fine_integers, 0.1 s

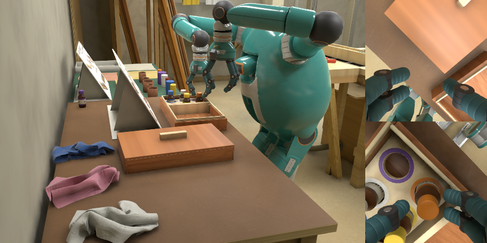R 351 -19 88, 1 0 -100, -72 70 0, 37, tips 0 -27 146, 12 27 146, -12 27 147. L 385 339 211, 1 -1 -100, 72 -70 1, 37, tips 0 28 146, 12 -26 147, -12 -26 147. Base. Camera 779 1414 502, -22 -91 -34, -97 24 0
35142,-1854,8751,-12225,28890,-53,3700,0,-2741,14573,1152,2659,14634,-1151,2681,14680,38549,33882,21144,28848,12189,47,3653,0,2750,14588,1152,-2608,14658,-1151,-2617,14664,0,0,0

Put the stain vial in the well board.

35144,-1854,9153,-12225,28888,-55,3691,0,-2834,14578,1152,2692,14622,-1152,2691,14604,38550,33880,21138,28849,12188,45,3695,0,2753,14583,1151,-2643,14649,-1152,-2644,14655,-2,3,2
